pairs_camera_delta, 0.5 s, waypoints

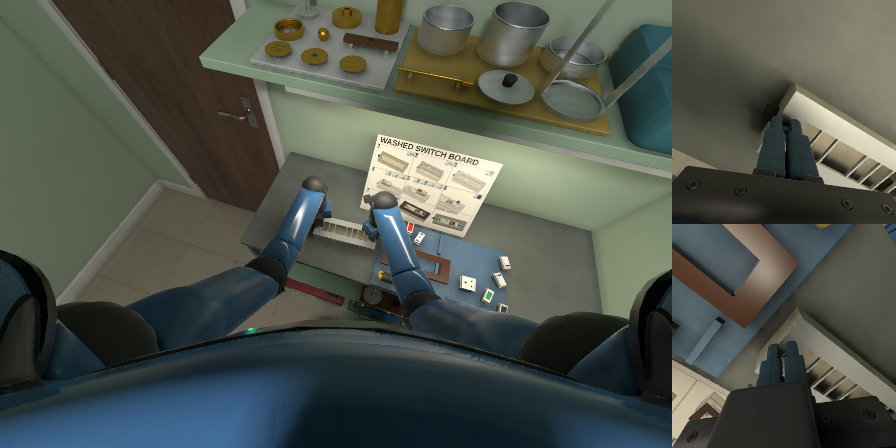R 140 47 943, 0 47 88, -84 49 -26, 8. L -64 -4 969, 0 47 88, 100 -8 4, 7. Base. Camera 1752, 0 -47 -88

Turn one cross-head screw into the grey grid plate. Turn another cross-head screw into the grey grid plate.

R: position x=+0 y=-1 z=+0 rotation rx=+0.1 ry=-0.2 rz=-0.2 grip=+15 | L: position x=+0 y=+0 z=+0 rotation rx=-0.1 ry=-0.1 rz=-0.2 grip=+15 | base forward=+0 left=+0 turn_left=+0.0
